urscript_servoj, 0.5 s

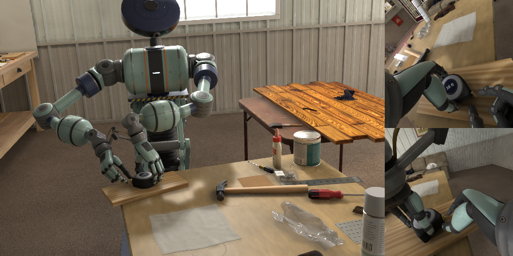R joints 50 53 -72 109 -155 36 -74, 584 -139 751, 20 68 -70, 96 -27 1, 12, tips 15 27 125, 15 66 125, 6 43 75, -10 41 66. L joints 72 -4 -81 65 44 -103 114, 580 -65 748, -11 -13 -99, -64 -75 17, 67, tips 15 -8 124, 21 -90 125, 4 -90 125, -12 -83 122. Torso joints 278. Camera 2137 18 1411, -95 6 -30, 8 99 -6
servoj([0.8801, 0.9308, -1.2534, 1.9052, -2.7028, 0.6370, -1.2894]) # right
rq_move(223) # right
set_thumb([0.015, 0.027, 0.125]) # right
set_index([0.015, 0.066, 0.125]) # right
set_middle([0.006, 0.043, 0.075]) # right
set_ring([-0.010, 0.041, 0.066]) # right
servoj([1.2572, -0.0737, -1.4166, 1.1413, 0.7740, -1.8017, 1.9983]) # left
rq_move(76) # left
set_thumb([0.015, -0.008, 0.124]) # left
set_index([0.021, -0.090, 0.125]) # left
set_middle([0.004, -0.090, 0.125]) # left
set_ring([-0.012, -0.083, 0.122]) # left
set_torso([0.278])

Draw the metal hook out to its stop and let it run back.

servoj([0.8728, 0.8995, -1.2491, 1.8803, -2.7216, 0.6478, -1.2802]) # right
rq_move(235) # right
set_thumb([0.015, 0.032, 0.125]) # right
set_index([0.015, 0.063, 0.125]) # right
servoj([1.2560, -0.0726, -1.4165, 1.1383, 0.7760, -1.7988, 1.9960]) # left
rq_move(117) # left
set_thumb([0.016, -0.037, 0.120]) # left
set_index([0.021, -0.070, 0.124]) # left
set_middle([0.005, -0.077, 0.124]) # left
set_ring([-0.012, -0.084, 0.122]) # left
